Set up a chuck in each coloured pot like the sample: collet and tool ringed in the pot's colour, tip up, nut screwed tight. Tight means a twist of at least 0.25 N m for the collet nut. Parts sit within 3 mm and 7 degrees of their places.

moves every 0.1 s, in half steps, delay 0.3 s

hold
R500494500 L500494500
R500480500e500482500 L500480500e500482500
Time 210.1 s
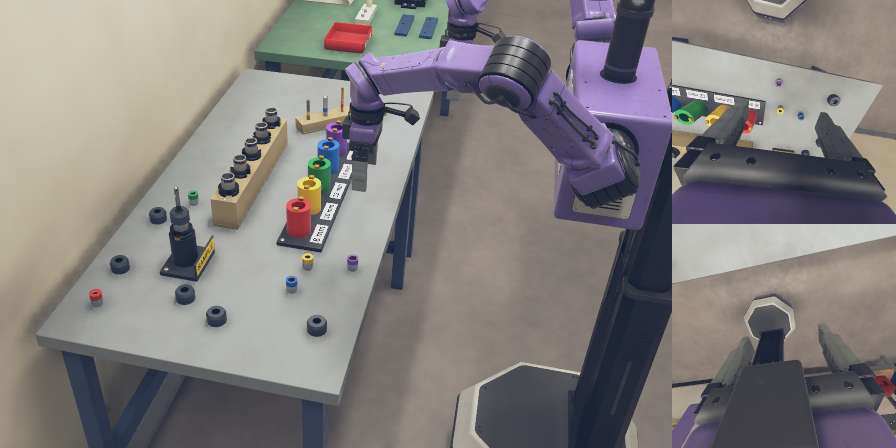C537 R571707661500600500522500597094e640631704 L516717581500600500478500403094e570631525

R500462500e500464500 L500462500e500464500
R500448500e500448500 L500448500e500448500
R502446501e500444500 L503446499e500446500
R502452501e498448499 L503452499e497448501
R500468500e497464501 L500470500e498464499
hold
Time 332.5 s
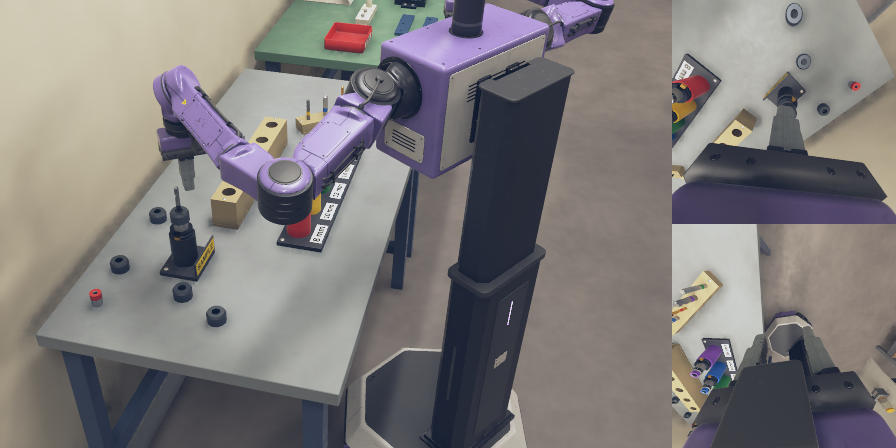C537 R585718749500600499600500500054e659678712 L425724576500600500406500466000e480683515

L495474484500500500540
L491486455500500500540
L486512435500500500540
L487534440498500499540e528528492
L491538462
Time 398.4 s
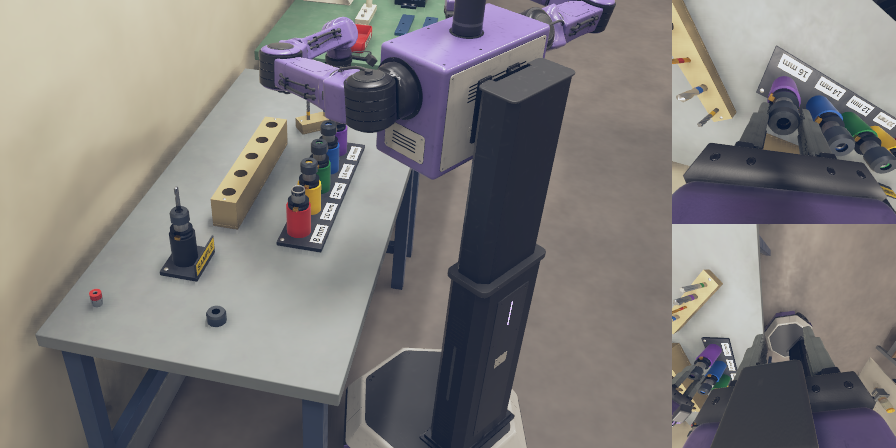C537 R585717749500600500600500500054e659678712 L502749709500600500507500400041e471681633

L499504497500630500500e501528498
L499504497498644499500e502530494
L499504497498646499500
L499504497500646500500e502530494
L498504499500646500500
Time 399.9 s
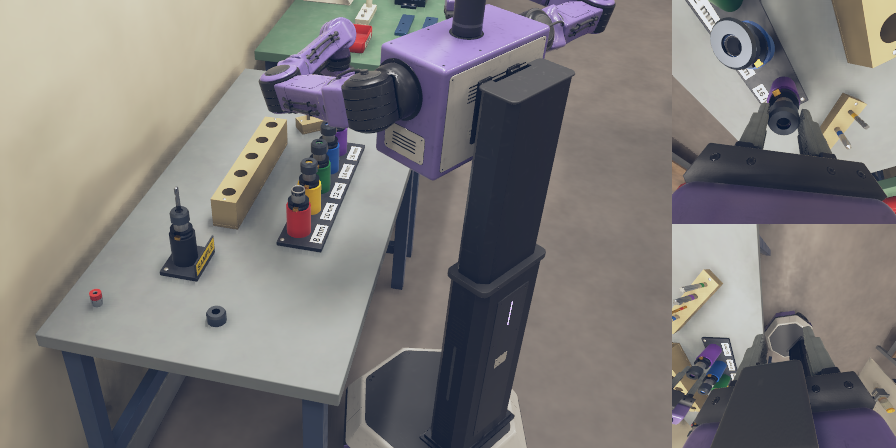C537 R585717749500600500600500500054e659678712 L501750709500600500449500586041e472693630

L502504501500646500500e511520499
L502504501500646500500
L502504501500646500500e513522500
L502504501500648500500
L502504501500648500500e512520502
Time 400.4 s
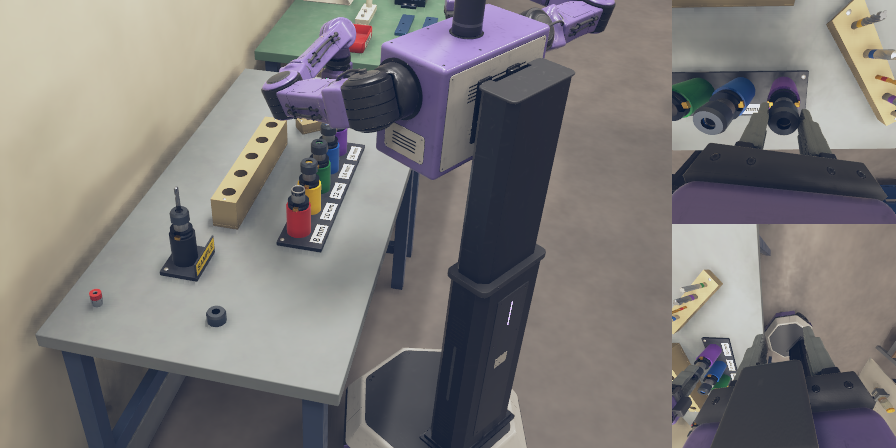C537 R585718749500600500600500500054e659678712 L501750710500600500551500586041e474697630

L503504499500646500500e511520499
L503504499500646500500
L503504499500646500500e511518499
L503504499500640500500
L501504498500600500500
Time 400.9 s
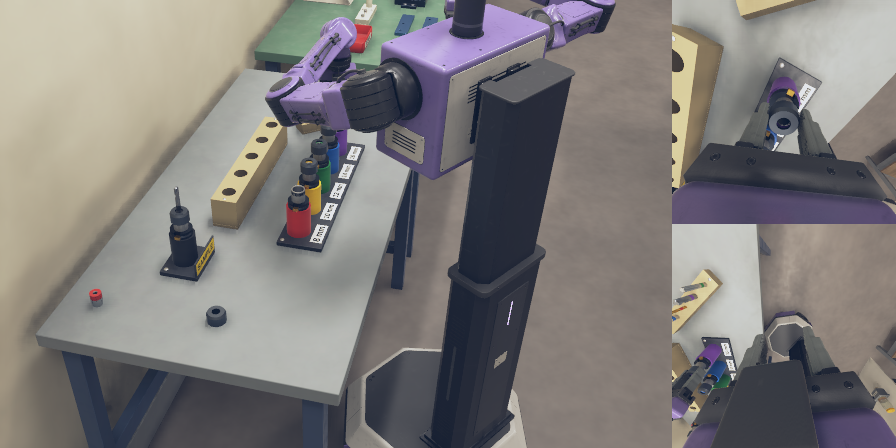C537 R585718749500600500600500500054e659678712 L502750710500600500600500496041e476701630

hold
hold
L500504500500504500500
hold
hold
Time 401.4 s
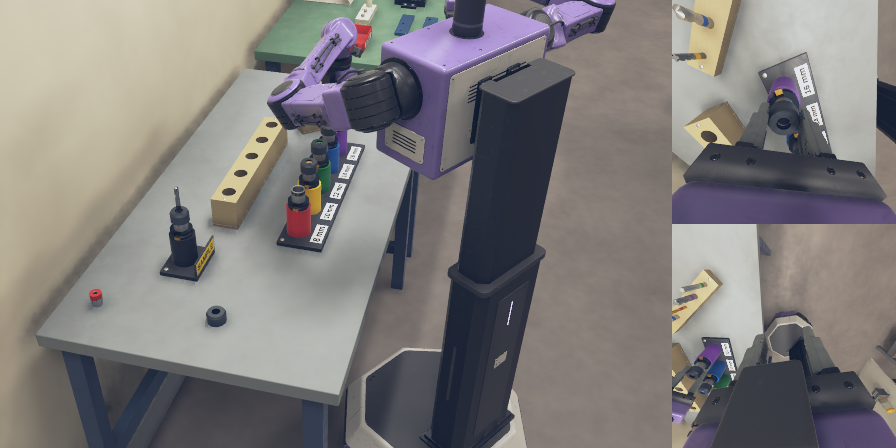C537 R585718749500600500600500500054e659678712 L502750710500600500570500429041e477702630

L500500500
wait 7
L500498500500500500514
L500500500500500500508
hold
L500502500500470500500
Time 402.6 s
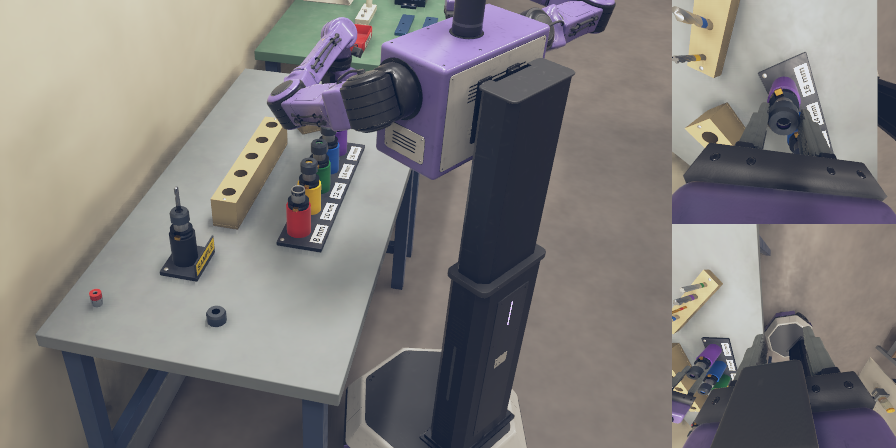C537 R585717749500600500600500500054e659678712 L502750710500600500570500428041e477702630

L501504498500424500500e496494501
L499502497500382500500e495492503
L499502497500360500500
L498500499500356500500e493486502
L498500499500354500500e493486502
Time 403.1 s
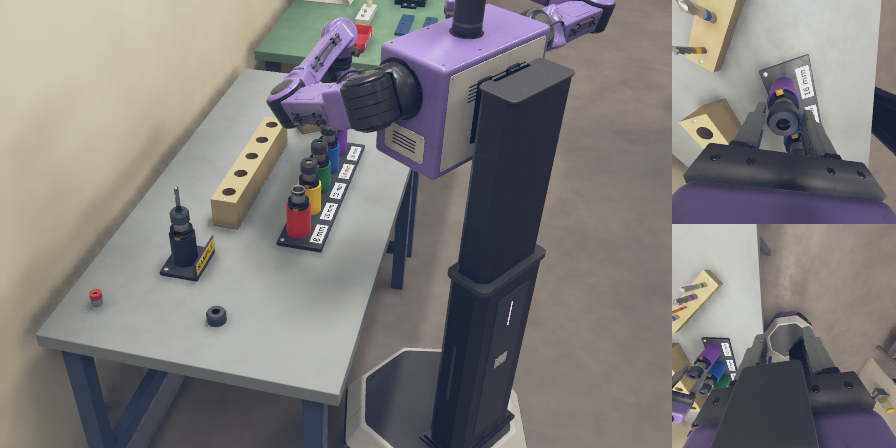C537 R585718749500600500600500500054e659678712 L502750710500600500580500440049e476702630

L498500499500354500500e495488503
L500498500500354500500e493486502
L500498500500354500500
L501498498500354500500e493486502
L498498499499354502500
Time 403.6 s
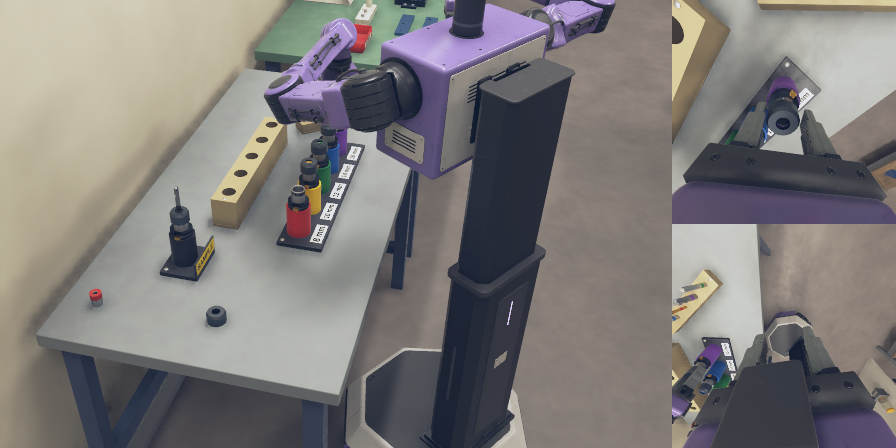C537 R585718749500600500600500500054e659678712 L502750710500600500592500539049e475699630

L501500498500354500500e495486503
L500500500500354500500
L500500500500354500500e495484503
L498498499500356500500
L499498497500356500500e495484503
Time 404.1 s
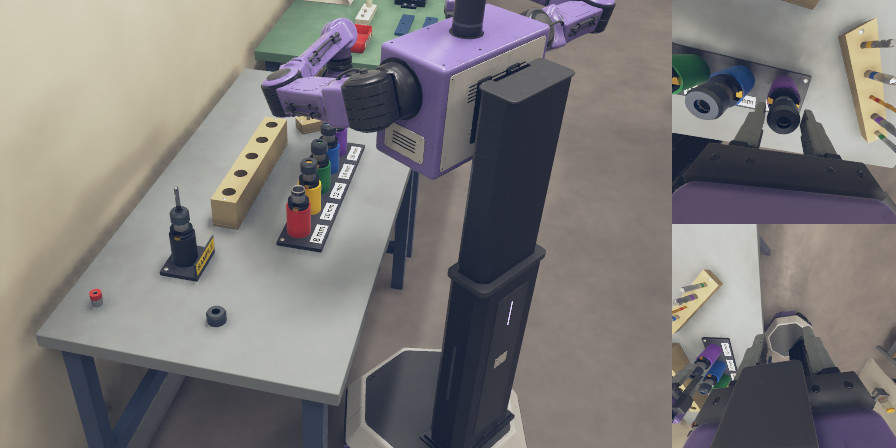C537 R585718749500600500600500500054e659678712 L502750709500600500509500600049e473695631

L498498499500354500500
L501500498500354500500e496482501
L500500500500354500500
L501500498500356500500e496482501
L498498499500380500500
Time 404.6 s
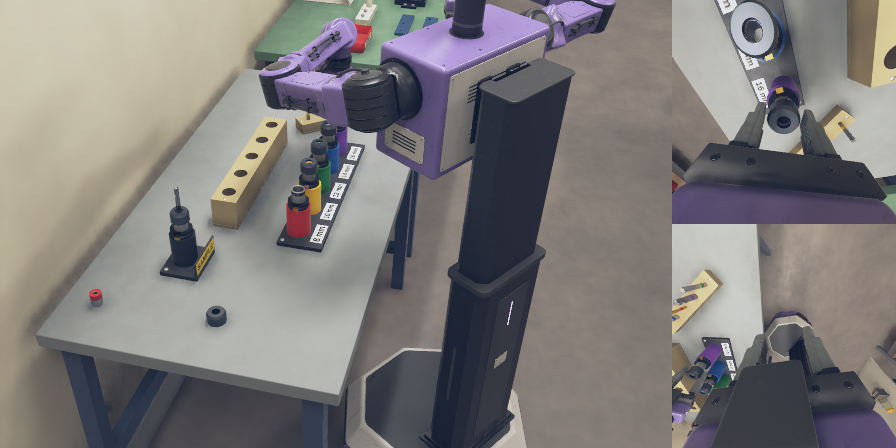C537 R585717749500600500600500500054e659678712 L502750709500600500417500555049e472691631

L500498500500422500460
L498500499500462500460
L500500500500486500460
L500500500500496500490
L500500500500500500490
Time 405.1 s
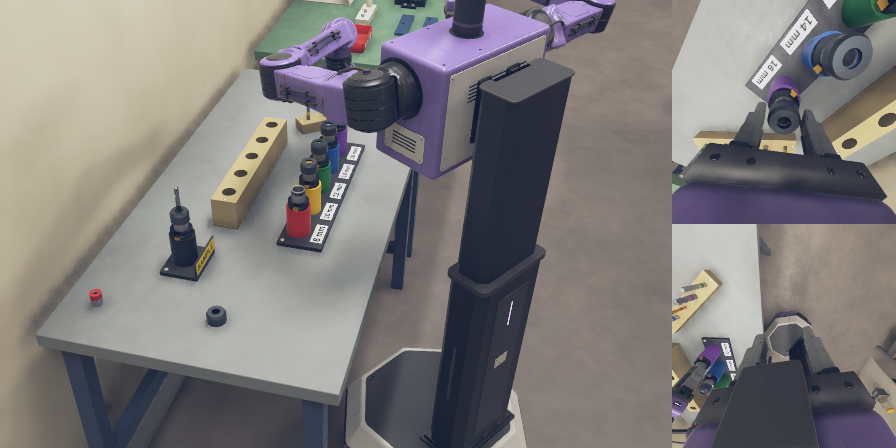C537 R585718749500600500600500500054e659678712 L502750709500600500407499464045e471686632

L500500500501532498490e499512496
L500500500501578498500
L500500500501620498500e502524494
L500500500500642500500e504526495
L500500500500646500500
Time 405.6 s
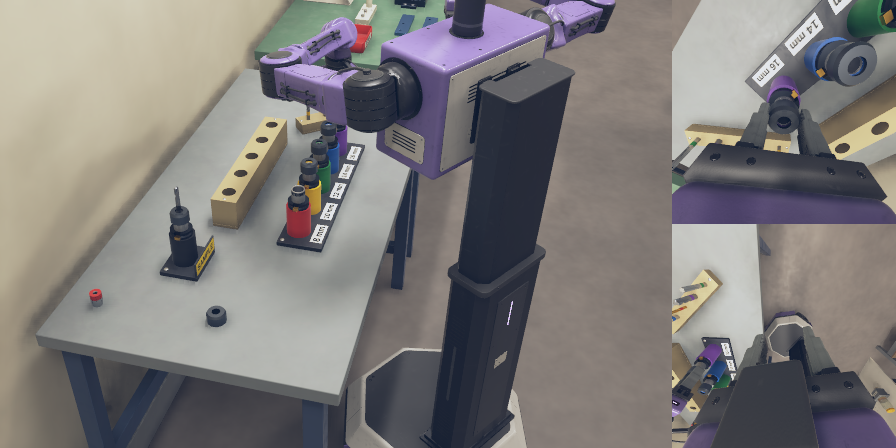C537 R585718749500600500600500500054e659678712 L502750709500600499408499461041e471686632

L500500500500648500500e505524497
L500500500499648497500e506524495
L500500500498648499500
L500500500498648499500e508520496
L501500498500648500500e508524496
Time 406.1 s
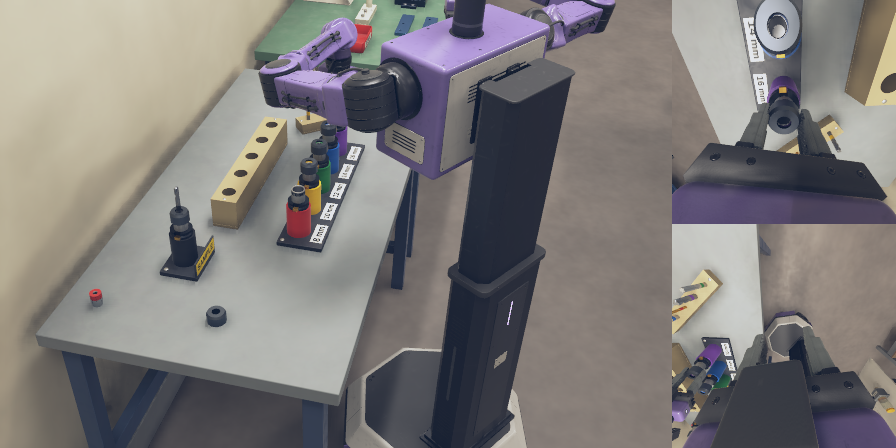C537 R585718749500600500600500500054e659678712 L502750709500600500416500554041e472691631

L501500498500648500500
L501500498500648500500e507520498
L500500500498646499500
L500500500498646499500e511518499
L500500500498648499500e511518499
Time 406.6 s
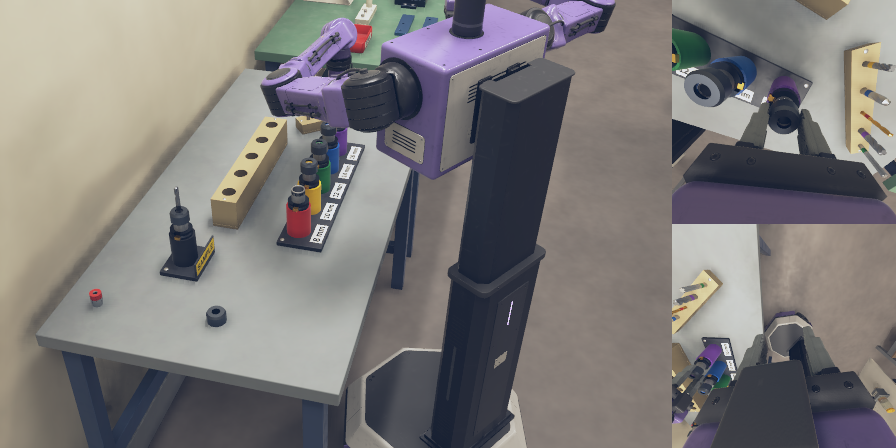C537 R585718749500600500600500500054e659678712 L502750709500600500510500599041e473696630

L500500500500648500500
L500500500500648500500e509516499
L500500500500648500500e509516499
L500500500500648500500
L500500500500648500500e509514499
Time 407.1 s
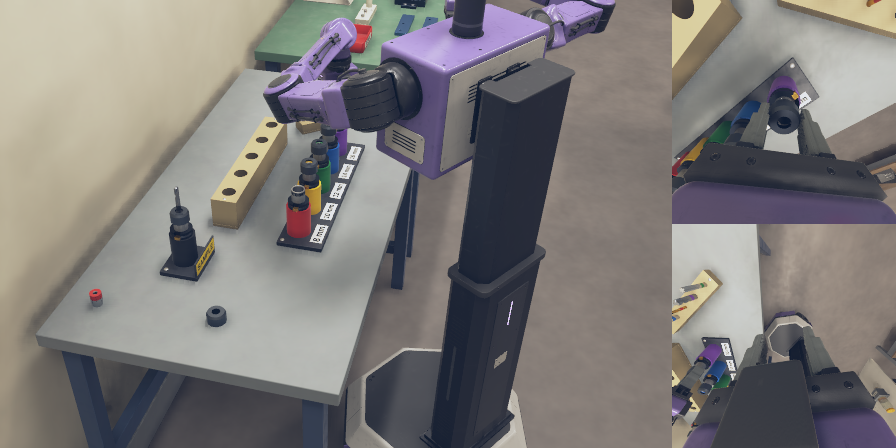C537 R585718749500600500600500500054e659678712 L502750709500600500593500537041e475699630

L500500500500616500500
L500500500500570500500
hold
hold
hold
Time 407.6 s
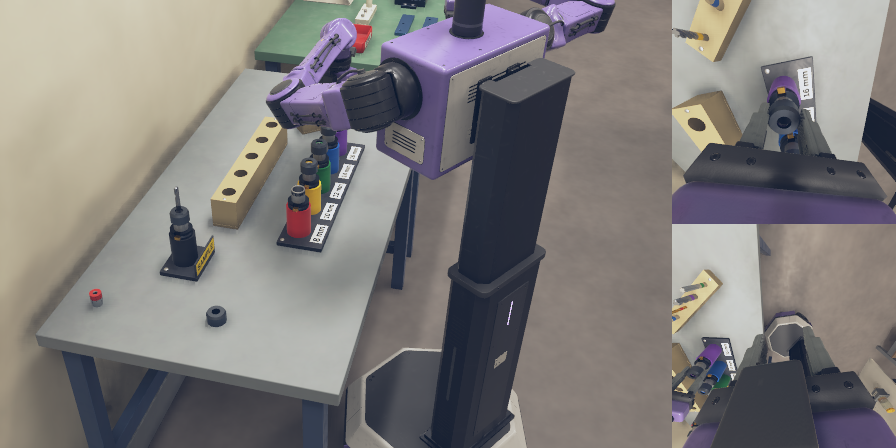C537 R585717749500600500600500500054e659678712 L502750709500600500578500437041e476702630

L500500500499500502514
L500500500499500502509
hold
L500500500500470500500e499502497
L500500500502424501500
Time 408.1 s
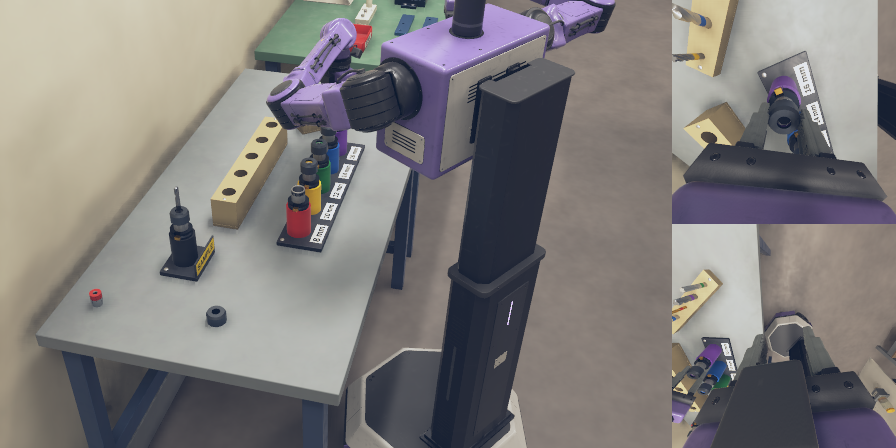C537 R585718749500600500600500500054e659678712 L502750709500600500570499428048e477702630

L498498499502382501500e494494500
L498498499502360501500
L499500497500354500500e494490500
L501500498500354500500
L501500498500354500500e495488503
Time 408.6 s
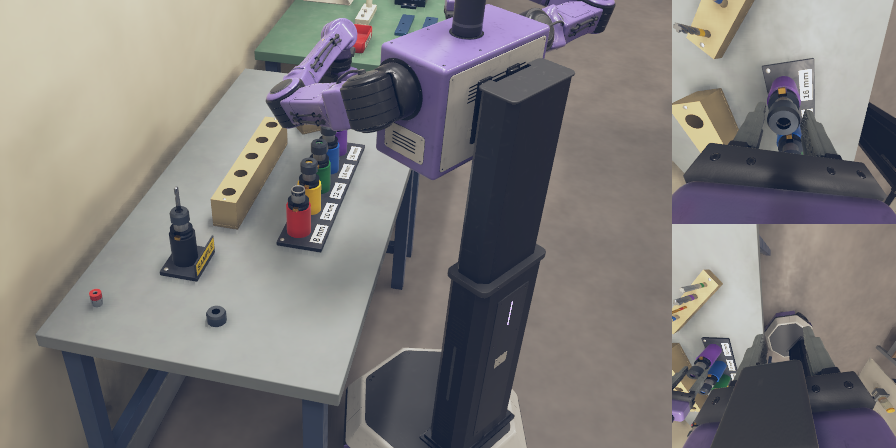C537 R585718749500600500600500500054e659678712 L502750709500600500590500456050e476701630

L500498500500354500500
L500500500500354500500e496488501
L500500500500356500500
L500500500500356500500e495486503
L500500500500354500500e493484502
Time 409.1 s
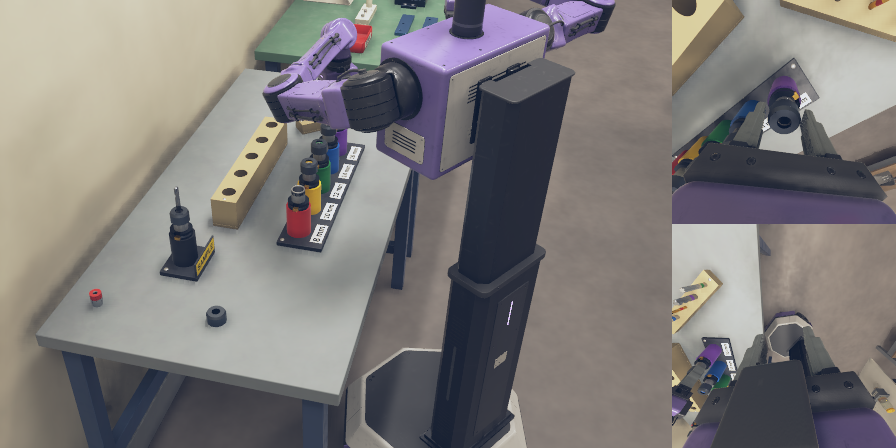C537 R585718749500600500600500500054e659678712 L502750709500600500581500558050e474698630

L500498500500354500500e495486503
L498500499500354500500
L500500500500354500500e495480503
L498500499500354500500e495482503
L500500500500354500500
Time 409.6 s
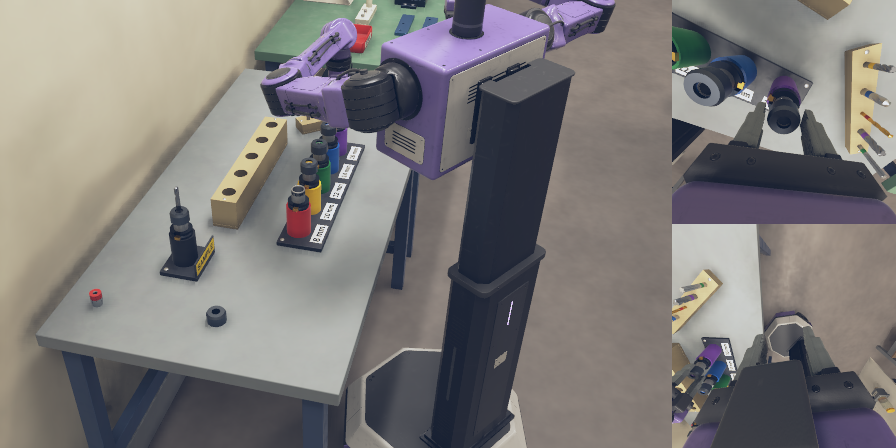C537 R585718749500600500600500500054e659678712 L502750709500600500487500599050e473695630

L500498500500354500500e495480503
L501498498500354500500
L501498498500356500500e495480503
L498500499500382500500
L500500500500422500460
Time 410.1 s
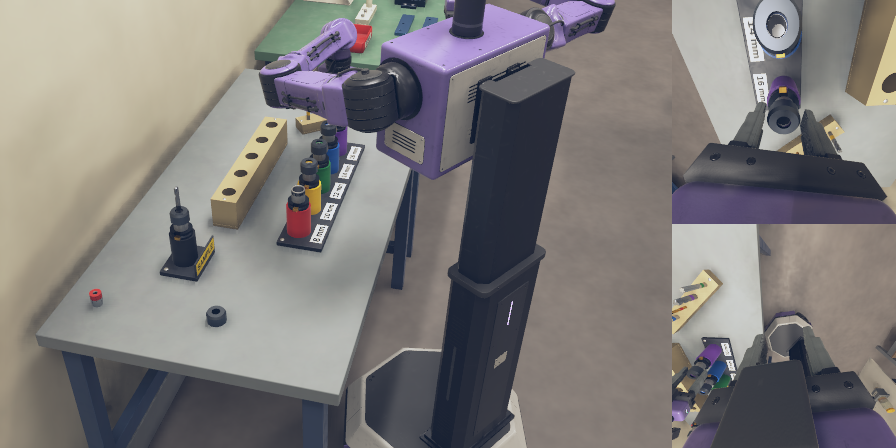C537 R585718749500600500600500500054e659678712 L502750709500600500407500536050e472690631

L500500500500462500460
L500498500500486500460
L500500500500496500490
L500498500500500500490
L500500500500532500490e503510499
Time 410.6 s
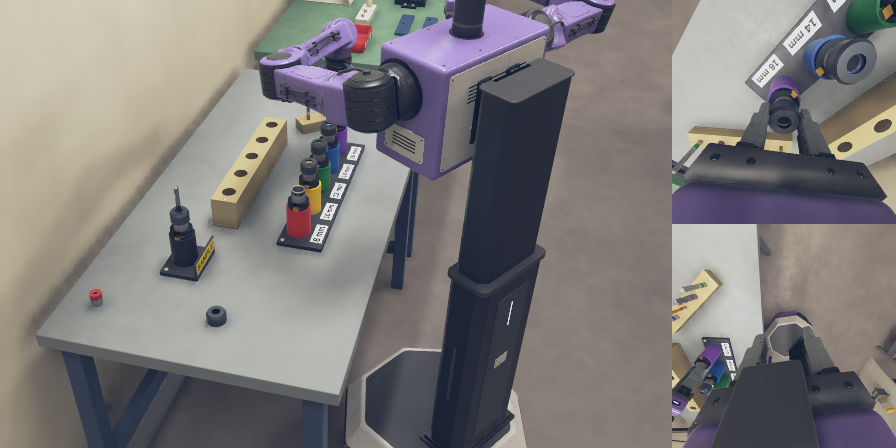C537 R585718749500600500600500500054e659678712 L502750709500600500408499460040e471686632

L500500500500578500500
L501500498500620500500e503524497
L501500498500642500500e504526495
L501500498500646500500e505528497
L500500500498648499500e508524496
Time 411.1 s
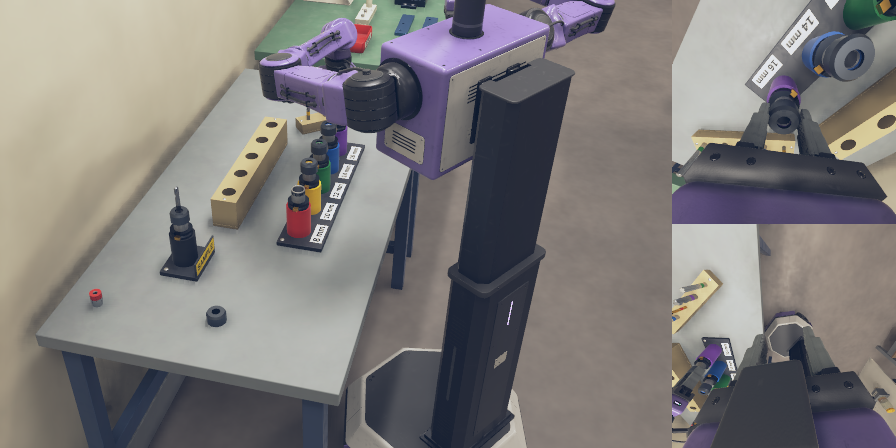C537 R585717749500600500600500500054e659678712 L502750709500600500404500474040e471687632

L500500500498648499500
L500500500498648499500e509522499
L498500499500648500500
L498500499500648500500e508526496
L498500499500648500500
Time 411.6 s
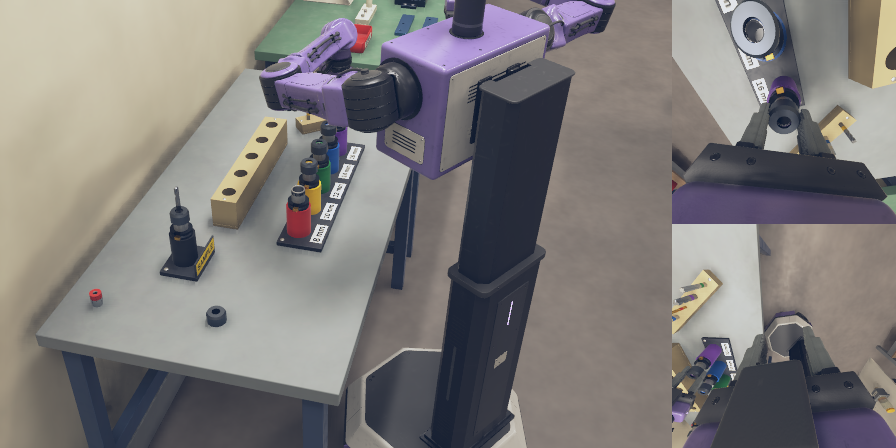C537 R585718749500600500600500500054e659678712 L502750709500600500430500571040e472692631

L498500499500648500500e509522499
L500500500500646500500
L500500500500646500500e509520499
L500500500500648500500e509518499
L500500500498648499500e513520500
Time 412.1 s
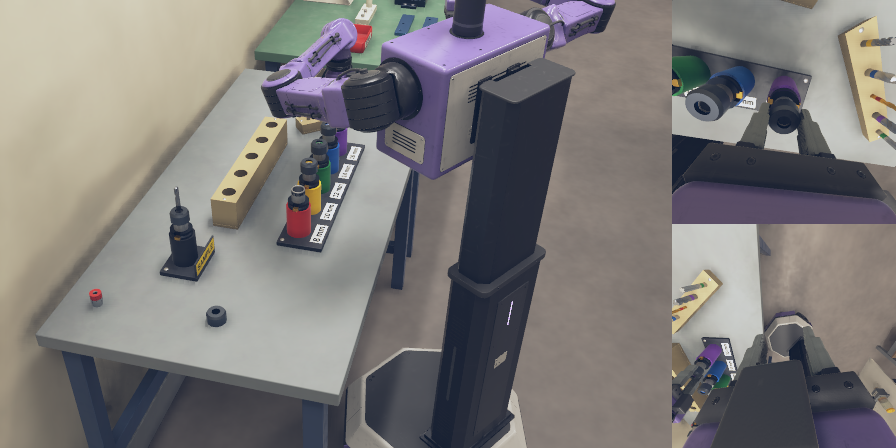C537 R585717749500600500600500500054e659678712 L502750709500600500531500595040e473696630

L500500500500648500500
L500500500500648500500e509516499
L500500500500648500500
L500500500500648500500e511516499
L500500500500616500500
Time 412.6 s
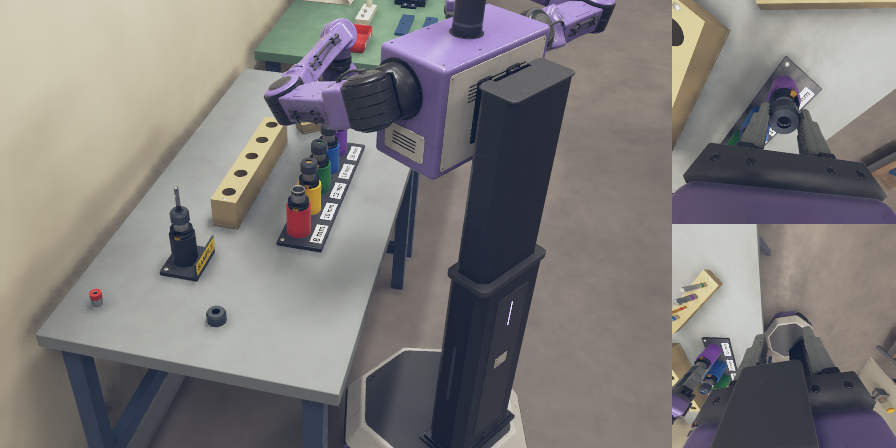C537 R585717749500600500600500500054e659678712 L502750709500600500599500516040e475700630

L500500500500570500500
hold
hold
hold
L500500500499500502514
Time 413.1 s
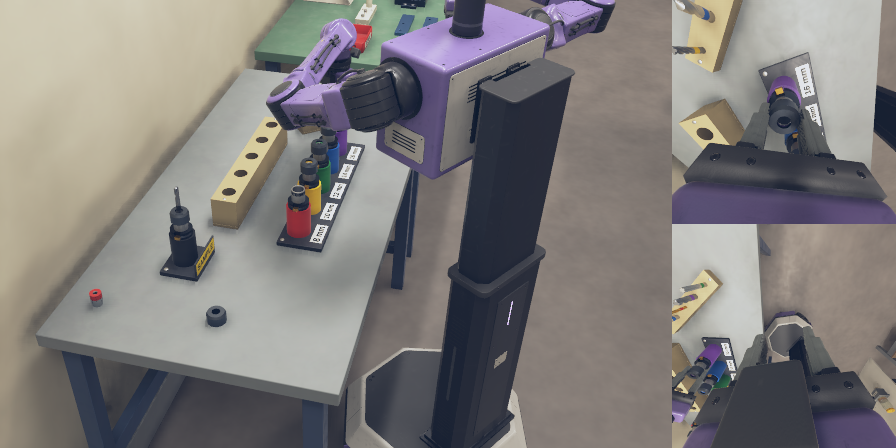C537 R585717749500600500600500500054e659678712 L502750709500600500572500430040e476702629

hold
hold
L500500500500500500500
hold
L500482500
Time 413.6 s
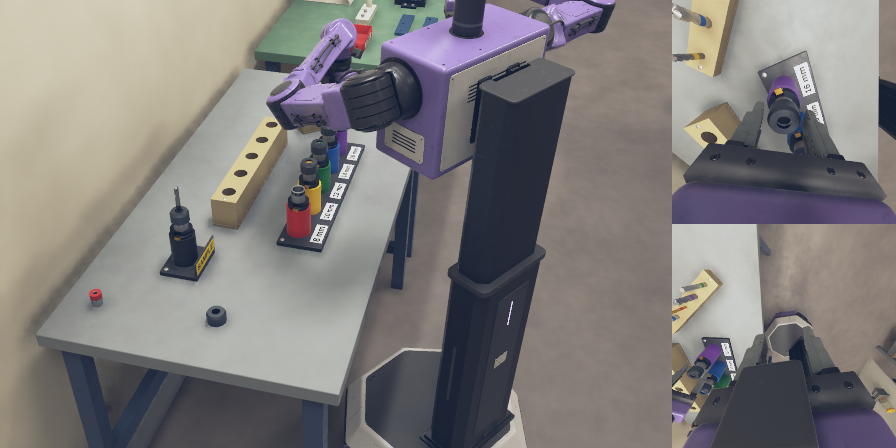C537 R585718749500600500600500500054e659678712 L502750709500600500570500428054e477702630

L500456500e494484505
L500440500500478500500e489472507
L500440500500444500500e487468507
L499452497500414500500e485462508
L498458499500400500500e486462506
L498464499500402500500e486462504
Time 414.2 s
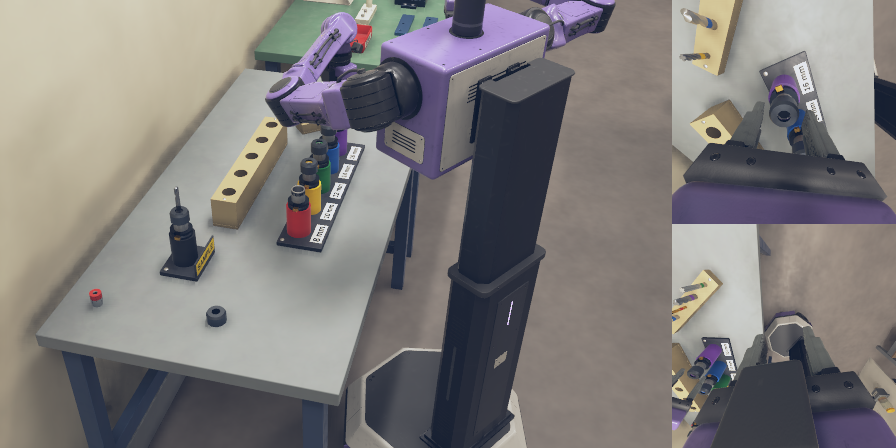C537 R585718749500600500600500500054e659678712 L502745709500600500571500430054e476700630

L500466500500410500500e490466505
L502474501500426500500
L502482501500446500500
L500496500500460500500
L498506499500466500500
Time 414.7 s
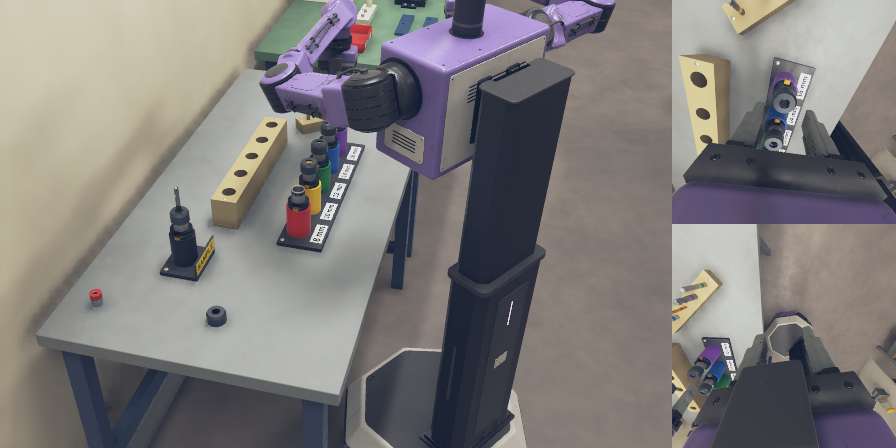C537 R585718749500600500600500500054e659678712 L502736709500600500599500489054e473692631

L499510497500474500500
hold
hold
L500500500
hold
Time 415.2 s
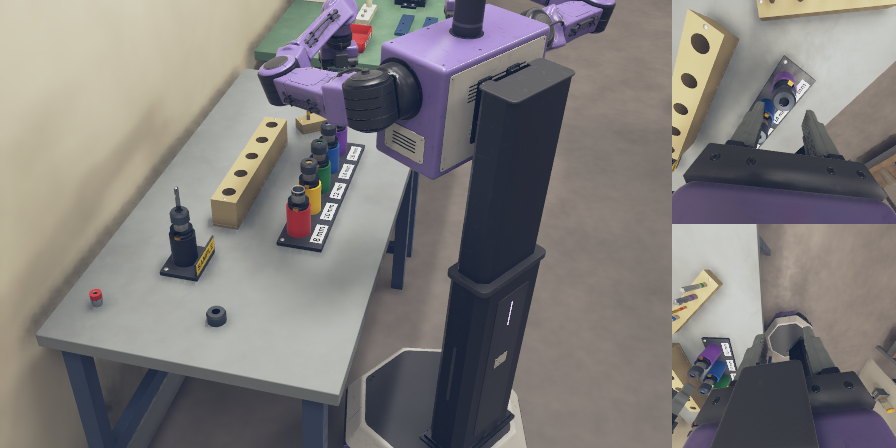C537 R585718749500600500600500500054e659678712 L502735709500600500598500522054e472689632

hold
B501500496
B504500485
B509500468
R502502501 L503502503 B514499452
R503502503 B518499439
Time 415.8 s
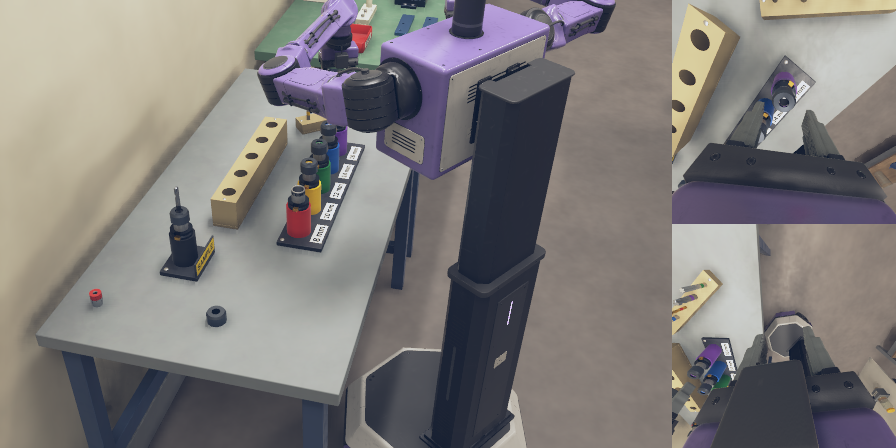C537 R585717749500600500600500499054e659678712 L502735710500600500597500523054e472689632

B521499430
R504500501 B522499424
L502498501 B523498421
B522498422
L503498499 B521499429
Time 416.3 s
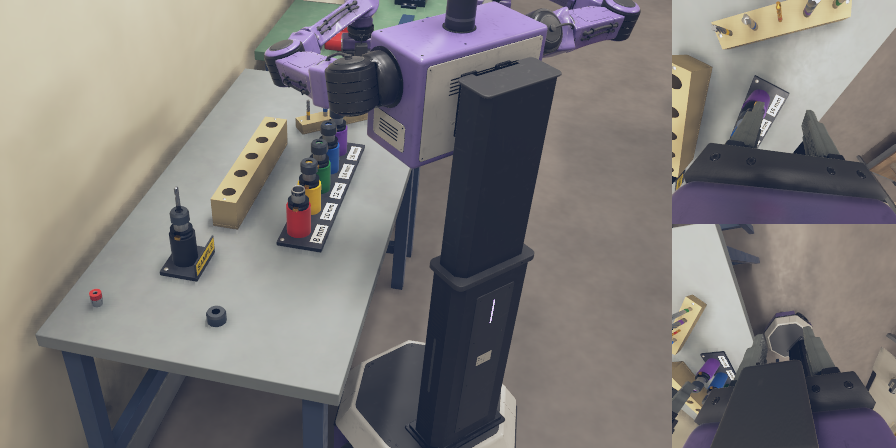C537 R607718751500600500598500481054e671678702 L518735728500600500600500505054e473689654

B517499440
B514499451
R496498499 B510499465
L497498497 B506500482
B497500495
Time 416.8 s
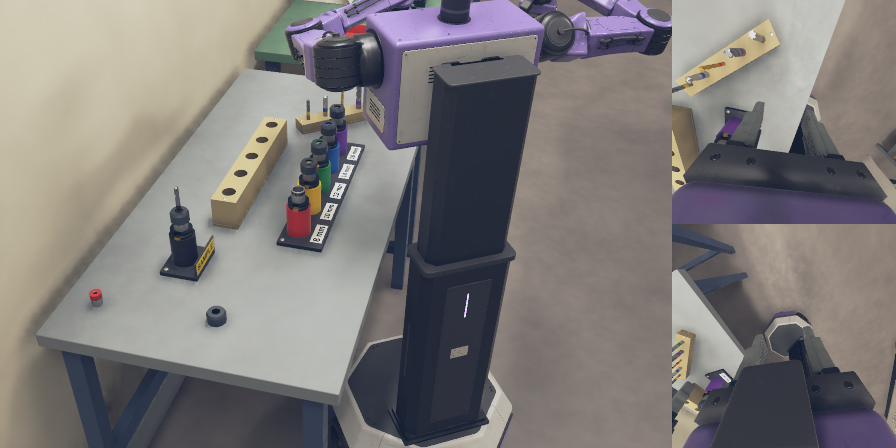C537 R636718746499600500590500457054e686678683 L544735746500600500598500480054e482689686

R496498501 L494500498 B485500500
B470500501
B457500499
B445500499
B438500498
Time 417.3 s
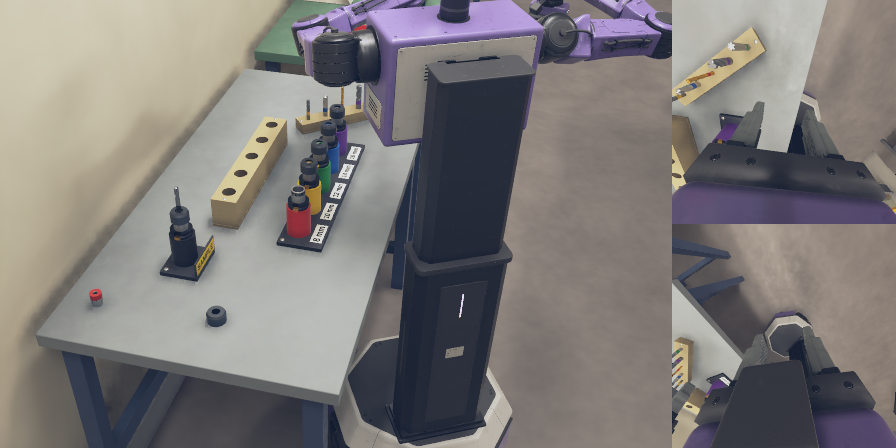C537 R641718743500600499588500453054e689678675 L549736746500600500597500476054e486689692

L501498496500498500500 B433500499
B432500499
L497500501 B435500499
B441500499
B450500499
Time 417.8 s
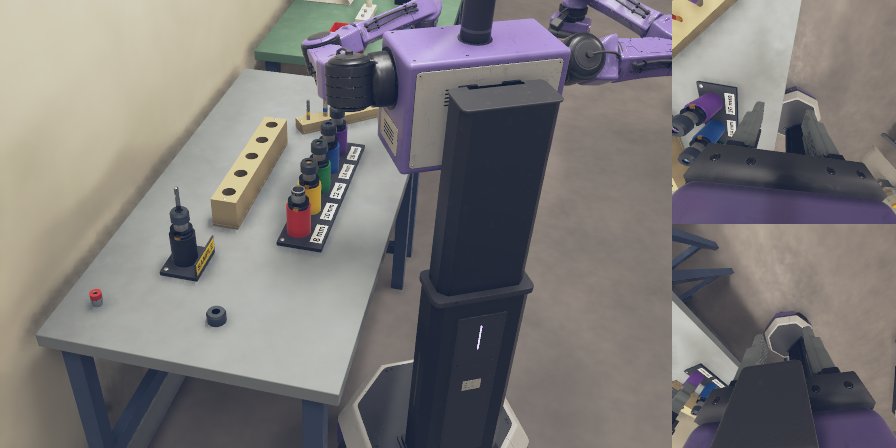C537 R649718714500600500588500453054e696678650 L557735717500600500597500476054e493689666

R499502504 B462500500
B477500500
B491500502
B500500508
B506500520
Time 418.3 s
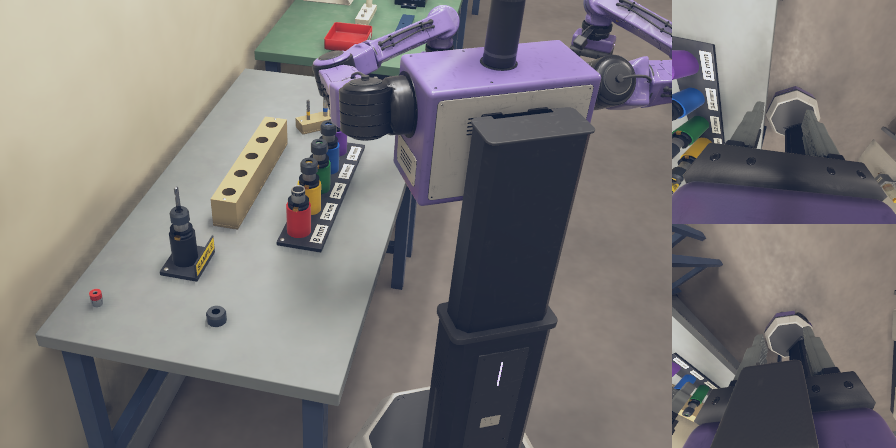C537 R656717688499600500588501453054e703678623 L564735692500600500597500476054e500689640

B509500533
R496498499 B512500546
R494498500 L496500499 B515501557
L496500501e501508498 B518501567
B520501574
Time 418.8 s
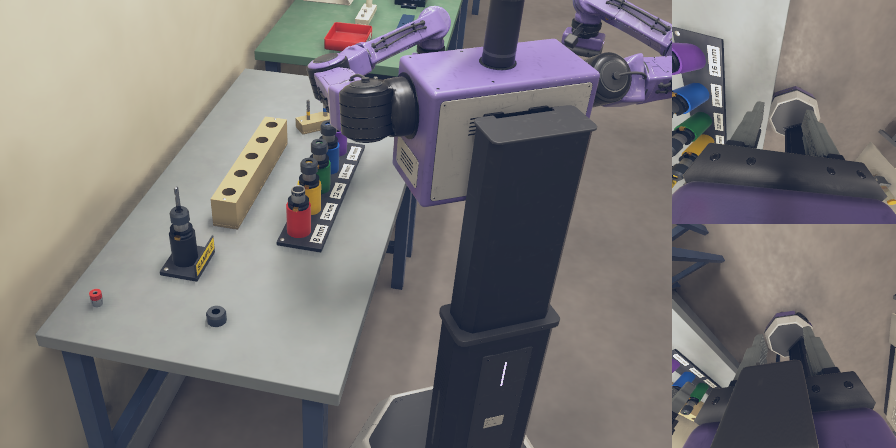C537 R648718694499600500591500458054e701678628 L556735693500600500598500482054e497689636

L496502501 B521501579
R498500499 B522502584
B522502586
B523502586
B522502583
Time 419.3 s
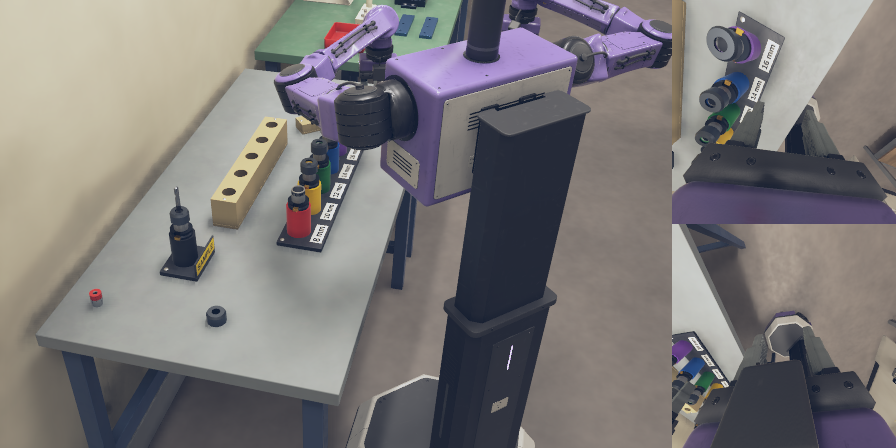C537 R612718716500600500598500481054e681677662 L523735693500600500600500506054e481690623

B521502579
B519501572
B517501564
B515501555
R503498499 B512501545
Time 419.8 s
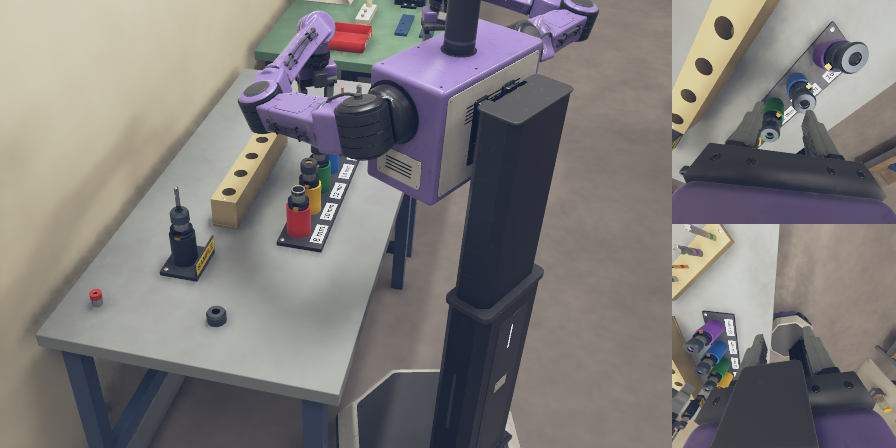C537 R564718729500600500600500510054e645677697 L485735681500600500594500534054e464690603

L502498501 B509500531
B505500518
R506500500
L506498502
R506498500
